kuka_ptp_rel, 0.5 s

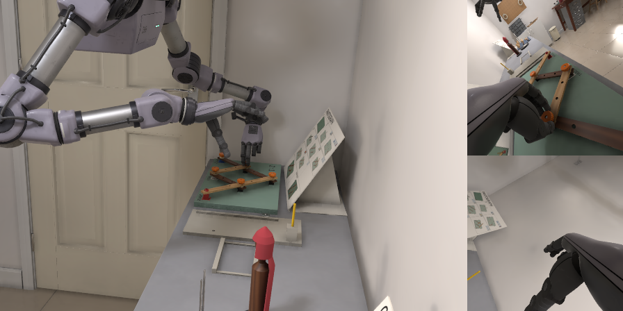R joints -35 30 140 -161 20 168, 351 -149 346, 70 8 -71, 60 48 64, 96, tips 15 -12 123, 26 105 124, 5 106 125, -16 106 122, -40 102 103. L joints 5 41 61 78 -87 -116, 317 501 63, 1 0 -100, 0 100 0, 18, tips 16 -31 124, 22 -64 125, 5 -64 125, -12 -43 56, -28 -40 51. Torso joints 579. Base. Camera 444 -1348 690, -9 95 -31, 99 11 6

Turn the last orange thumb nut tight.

R: PTP_REL {A1 -0.09, A2 -0.22, A3 -0.06, A4 0.28, A5 -0.07, A6 -0.46}
L: PTP_REL {A1 12.10, A2 -9.79, A3 -10.63, A4 -31.29, A5 -16.56, A6 -38.55}
L: GRIP(3.1)
L: SET_thumb({thumb_x 0.2, thumb_y 2.6, thumb_z 1.3})
L: SET_index({index_x 1.0, index_y -1.2, index_z 0.2})
L: SET_middle({middle_x 0.0, middle_y -1.0, middle_z 1.0})
